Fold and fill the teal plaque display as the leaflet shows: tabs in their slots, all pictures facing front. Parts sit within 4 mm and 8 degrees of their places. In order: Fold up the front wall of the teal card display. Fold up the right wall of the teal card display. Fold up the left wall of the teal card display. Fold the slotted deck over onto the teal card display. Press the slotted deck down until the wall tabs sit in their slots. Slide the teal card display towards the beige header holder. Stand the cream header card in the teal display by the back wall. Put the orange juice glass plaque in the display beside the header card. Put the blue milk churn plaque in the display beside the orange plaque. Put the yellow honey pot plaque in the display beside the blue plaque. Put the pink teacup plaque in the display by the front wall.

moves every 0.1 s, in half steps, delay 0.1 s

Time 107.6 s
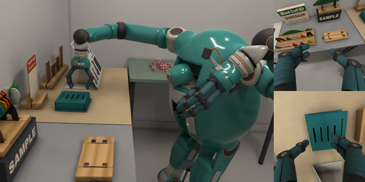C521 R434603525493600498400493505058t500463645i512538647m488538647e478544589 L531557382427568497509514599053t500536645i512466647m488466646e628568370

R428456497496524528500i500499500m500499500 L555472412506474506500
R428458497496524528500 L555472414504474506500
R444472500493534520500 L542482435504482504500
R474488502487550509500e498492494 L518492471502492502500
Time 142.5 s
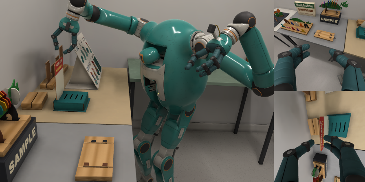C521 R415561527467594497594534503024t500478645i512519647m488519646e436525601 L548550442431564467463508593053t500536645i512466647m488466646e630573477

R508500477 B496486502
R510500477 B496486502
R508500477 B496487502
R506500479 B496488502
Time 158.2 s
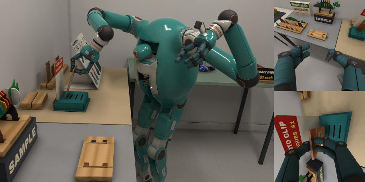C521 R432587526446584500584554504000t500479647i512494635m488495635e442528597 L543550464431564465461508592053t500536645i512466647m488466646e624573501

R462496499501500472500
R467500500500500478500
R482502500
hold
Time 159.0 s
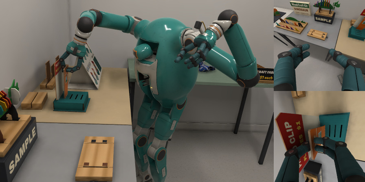C521 R423587525466594501594534504000t500479647i512494635m488495635e439531600 L543550464431564465461508592053t500536645i512466647m488466646e624573501

R500514500
R500528498500500502500
R500532498498502502500
R500526500498502502500
R500520502
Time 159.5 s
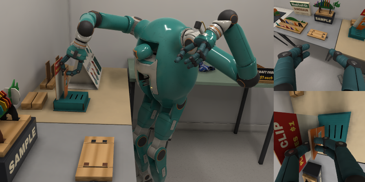C521 R423592525465594500594535504000t500479647i512494635m488495635e439533600 L543550464431564465461508592053t500536645i512466647m488466646e624573501

R500512500
hold
hold
R500502500
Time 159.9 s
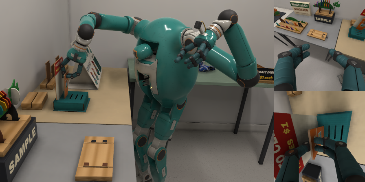C521 R423594525465594500594535503000t500479647i512494635m488494634e438535600 L543550464431564465461508592053t500536645i512466647m488466646e624573501

hold
Rt500495500i500506504m500506504
Rt500493500i500508505m500508505
hold
Rt500496499i500508504m500508504
Rt500502499i500509504m500509504
Rt500504499i500509504m500509504
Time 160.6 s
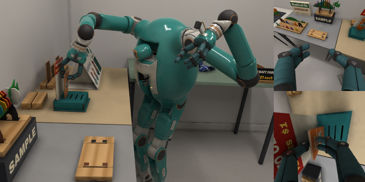C521 R423595525465594500594535503012t500473647i512502640m488502639e438535600 L543550464431564465461508592053t500536645i512466647m488466646e624573501

Rt500504500i500509504m500509504
Ri500509503m500509503
Rt500502500i500509503m500509503
Rm500507503
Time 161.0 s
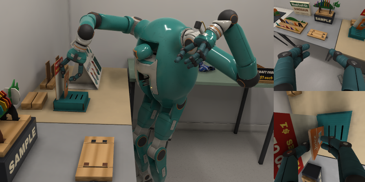C521 R423595525465594500594535503019t500476646i512512644m488512644e438535600 L543550464431564465461508592053t500536645i512466647m488466646e624573501

Ri500505502
hold
hold
hold
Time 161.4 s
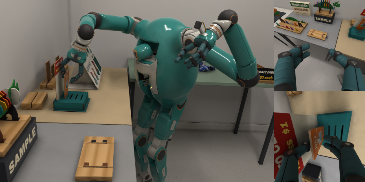C521 R423595525465594500594535503025t500477646i512519647m488519647e438535600 L543550464431564465461508592053t500536645i512466647m488466646e624573501

R500490500
R502476500
R502456500
R502444500
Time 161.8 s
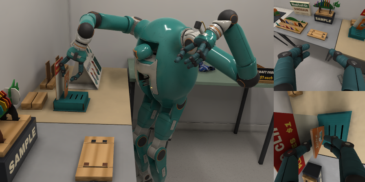C521 R423592525465594500594535503025t500477646i512520647m488519647e438533600 L543550464431564465461508592053t500536645i512466647m488466646e624573501

R508436502502494500500
R513438505506486499500
R508448510513466498500
R499462516520446500500
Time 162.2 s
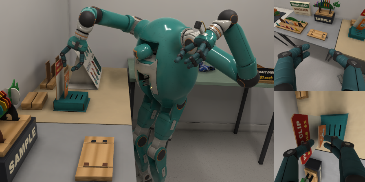C521 R425579526465594500593535509025t500477646i512520647m488519647e440526600 L543550464431564465461508592053t500536645i512466647m488466646e624573501

R492470519524436501500
R490474520525434499500
R486476522525434499500
R483480523524432501500
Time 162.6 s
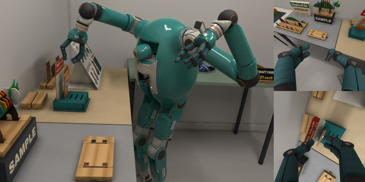C521 R424572530465594500579530553025t500477646i512520647m488519647e438522604 L543550464431564465461508592053t500536645i512466647m488466646e624573501

R479482524526432501500
R477484526527432499500
R474486528525432499500
R470488531524432501500
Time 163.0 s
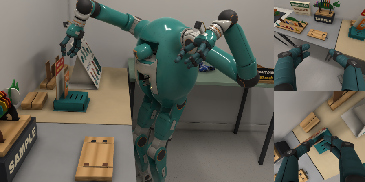C521 R419568535465594500542516590025t500477646i512520647m488519647e435519610 L543550464431564465461508592053t500536645i512466647m488466646e624573501

R467490534524432501500
R464492538526434501500
R461496541526434501500
R459500545525432499500
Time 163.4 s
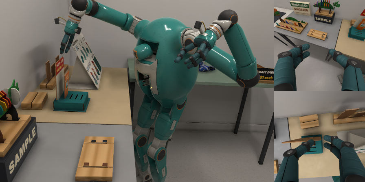C521 R412565542465594499492498600025t500477646i512520647m488519647e431518617 L543550464431564465461508592053t500536645i512466647m488466646e624573501

R455504552525432499500
R454508560524432501500
R450518566524432501500
R452524570526432501500
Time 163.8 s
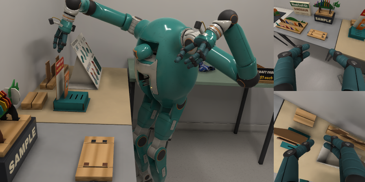C521 R403566554466594499445481581025t500477646i512520647m488519647e426519629 L543550464431564466461508592053t500536645i512466647m488466646e624573501

R453532574526432501500
R455536575524432501500
R457544573524432501500
R460546568524434501500e494512564
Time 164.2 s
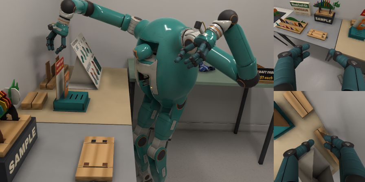C521 R392573569465594498413469539025t500477646i512520647m488519647e421522645 L543550464431564466461508592053t500536645i512466647m488466646e624573501

R467546553520446500500
R479540537514462501500
R490528520508480500500
hold
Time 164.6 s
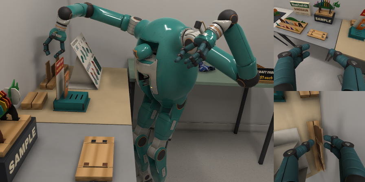C521 R385582581466594498406466498025t500477646i512520647m488519647e420525656 L543550464431564465461508592053t500536645i512466647m488466646e624573501

hold
hold
hold
R484506499501500486500
R469510500501500472500
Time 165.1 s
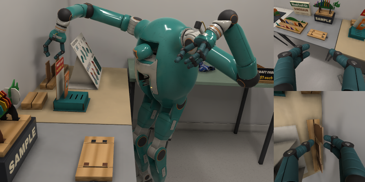C521 R385583582466594498406466495025t500477646i512520647m488519647e420525656 L543550464431564465461508592053t500536645i512466647m488466646e624573501

R465514499502500468500
R467514500502500470500
R472516499501500472500
R476518499501500476500
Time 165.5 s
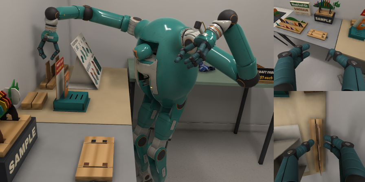C521 R379586582488599500401488494025t500477646i512520647m488519647e419529649 L543550464432564465461508592053t500536645i512466647m488466646e624573501

R485522501501500486500
R494526501
R498528502500500500500
R498528502
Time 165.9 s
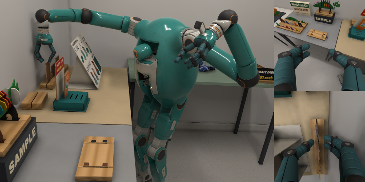C521 R376591582500600500400500494025t500477646i512520647m488519647e419534643 L543550464431564465461508592053t500536645i512466647m488466646e624573501

R498528500
R498526500
R500516500
hold
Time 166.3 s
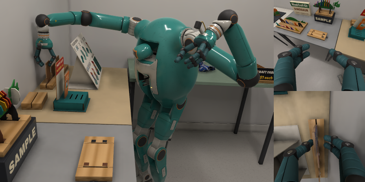C521 R375597582500600500400500494025t500477646i512520647m488519647e419536643 L543550464431564465461508592053t500536645i512466647m488466646e624573501

R500500500
hold
Rt500504500i500495501m500496501
Ri500491497m500491497
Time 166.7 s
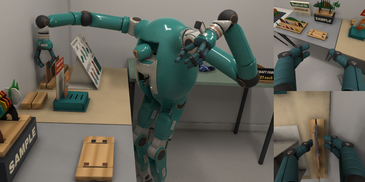C521 R375598582500600500400500494025t500477646i512520647m488519647e419537643 L543550464431564465461508592053t500536645i512466647m488466646e624573501

Rt500503500i500491497m500491497
Ri500491497m500491497
Ri500491496m500491496
Ri500491496m500491496
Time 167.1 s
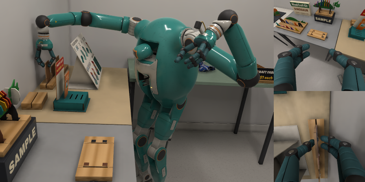C521 R375598582500600500400500494012t500481646i512510644m488510644e419537643 L543550464431564465461508592053t500536645i512466647m488466646e624573501

Ri500491496m500491496
Ri500492496m500492496
Ri500492495m500492495
Rt500501499i500492495m500492495
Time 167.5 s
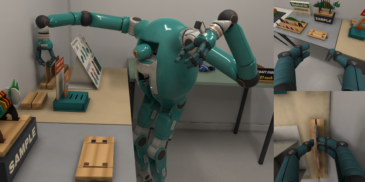C521 R375598582500600500400500494003t500480646i512500640m488500640e419537643 L543550464431564465461508592053t500536645i512466647m488466646e624573501

Ri500492495m500492495
Rt500505498i500492495m500492495
Rt500508497i500492495m500492495
Rt500511497i500492495m500492495
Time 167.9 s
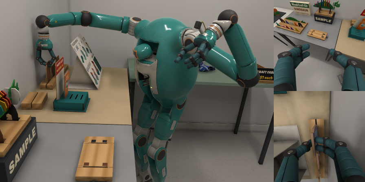C521 R375598582500600500400500494001t500477646i512495637m488495637e419537643 L543550464431564465461508592053t500536645i512466647m488466646e624573501

R498498500t500513496
R496494499
R496482499
R498464500
R505442495500504502500
